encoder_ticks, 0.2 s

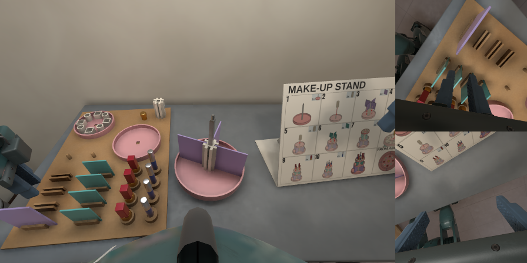R joints 137 80 -102 121 -64 115 -125, 302 -351 319, -1 -1 -100, -16 -99 1, 110. L joints 112 92 -105 136 -85 95 -19, 289 344 162, 0 -1 -100, 89 45 0, 21. Torso joints 318. Base. Camera 111 0 498, 71 0 -70, 0 -100 0
3609,2954,886,3423,1323,3359,627,110,3321,3091,851,3592,1075,3127,1834,21,318,0,0,2048

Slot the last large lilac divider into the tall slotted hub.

3609,2954,886,3423,1323,3360,627,110,3340,3155,847,3591,1065,3156,1667,21,317,0,0,2048
